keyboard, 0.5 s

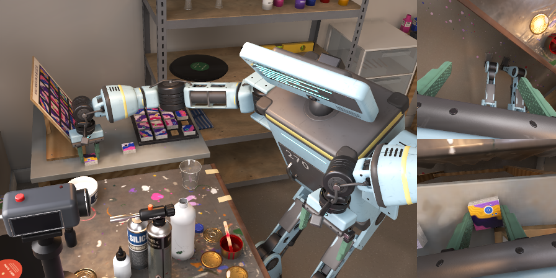R -387 1005 1263, 0 100 1, -90 1 -43, 46. L 322 813 733, -1 100 1, -61 -2 79, 110. Base. Camera 1026, 3 58 81, 100 -5 0

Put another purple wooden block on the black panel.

R> d2 r23 w1 x13
